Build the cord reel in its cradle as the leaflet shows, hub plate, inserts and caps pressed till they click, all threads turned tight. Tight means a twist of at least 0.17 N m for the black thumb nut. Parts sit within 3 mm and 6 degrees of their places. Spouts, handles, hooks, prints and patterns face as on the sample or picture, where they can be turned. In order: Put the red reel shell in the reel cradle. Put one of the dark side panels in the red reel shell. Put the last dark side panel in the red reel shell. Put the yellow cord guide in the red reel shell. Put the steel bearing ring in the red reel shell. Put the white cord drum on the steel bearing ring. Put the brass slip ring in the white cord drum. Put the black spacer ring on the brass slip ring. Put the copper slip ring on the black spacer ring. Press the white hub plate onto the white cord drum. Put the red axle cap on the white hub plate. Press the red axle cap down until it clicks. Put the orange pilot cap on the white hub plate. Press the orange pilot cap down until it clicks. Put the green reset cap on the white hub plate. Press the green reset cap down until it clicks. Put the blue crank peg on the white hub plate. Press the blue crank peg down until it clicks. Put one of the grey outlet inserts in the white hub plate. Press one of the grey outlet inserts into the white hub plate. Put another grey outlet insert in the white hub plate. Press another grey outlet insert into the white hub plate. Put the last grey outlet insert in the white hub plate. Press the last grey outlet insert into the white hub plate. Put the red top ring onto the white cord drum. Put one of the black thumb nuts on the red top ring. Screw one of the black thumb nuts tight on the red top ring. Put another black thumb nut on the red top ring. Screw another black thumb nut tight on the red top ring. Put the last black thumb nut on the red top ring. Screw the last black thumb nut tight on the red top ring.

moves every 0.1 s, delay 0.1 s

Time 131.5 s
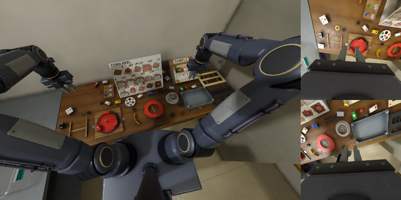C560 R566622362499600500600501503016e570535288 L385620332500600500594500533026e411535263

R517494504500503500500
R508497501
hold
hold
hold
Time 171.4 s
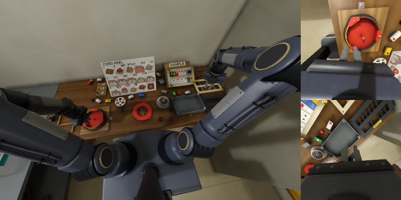C560 R596638351512599492583486447023e573537292 L395664303500600500501500600016e412537269

R526520485497517497500 L511475524500519500500
R526520485497518497500 L511474523500519500500
R526519485497518497500 L511475523500519500500
R526519484497518497500 L511475523500519500500
R525519485497518497500 L511475523500518500500
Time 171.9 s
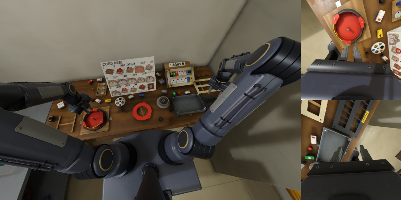C560 R610650344513598482560478423056e575542299 L400650316500600500536500593016e415534264

R525519485496518497500 L510475523500518500500
R525520484496518498500 L511475523500519500500
R523518486496517498500 L511475523500518500500
R518516488496517498500 L510475523500518500500
R512512491497515499500 L510476522500518500500
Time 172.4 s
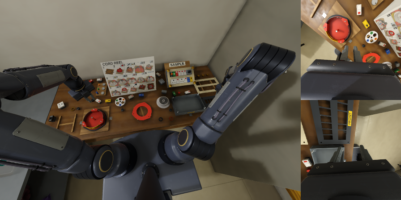C560 R624660336510595471530469410056e580550309 L406636329500600500566501575016e416534264

R507508494498511499500 L510475522501518499500
R505507495498507499500 L510475522501518499500
R507513495499504500500 L509478521500517500500
R509522495 L508481518500515500500
R508532495 L506485512500510500500
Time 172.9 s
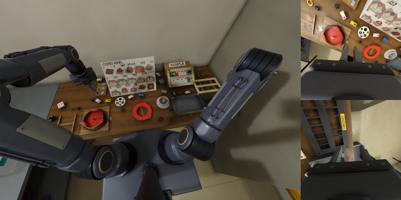C560 R628667333505594466515466407056e583557314 L412623341500600500587500549016e417534268

R505537496 L503491507500506500500
R502531497 L501496503
R500521499
R499511500
R499506499
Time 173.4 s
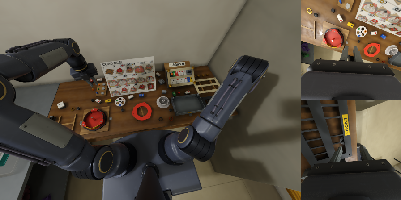C560 R630683332505594466515466407056e588567320 L413620344500600500591500542016e418535271

R500502499
hold
hold
R499499499
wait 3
R499504499
